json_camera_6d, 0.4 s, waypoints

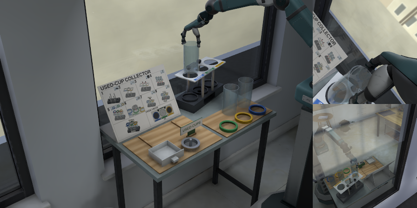R 183 -323 1932, 3 87 50, -79 -29 54, 78, tips 14 0 125, 21 94 127, 4 92 125. Base. Camera 1077, -3 -87 -50
{"arm": {"position": [0.183, -0.323, 1.932], "rotation": [-0.613, 0.410, -0.675, -0.789, -0.288, 0.542], "gripper": 0.078, "thumb": [0.014, 0.000, 0.125], "index": [0.021, 0.094, 0.127], "middle": [0.004, 0.092, 0.125]}, "base": [0.000, 0.000, 0.000]}

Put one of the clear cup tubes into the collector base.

{"arm": {"position": [0.182, -0.315, 1.937], "rotation": [-0.613, 0.410, -0.675, -0.790, -0.294, 0.538], "gripper": 0.064, "thumb": [0.013, 0.012, 0.125], "index": [0.021, 0.091, 0.128], "middle": [0.004, 0.082, 0.124]}, "base": [0.000, 0.000, 0.000]}
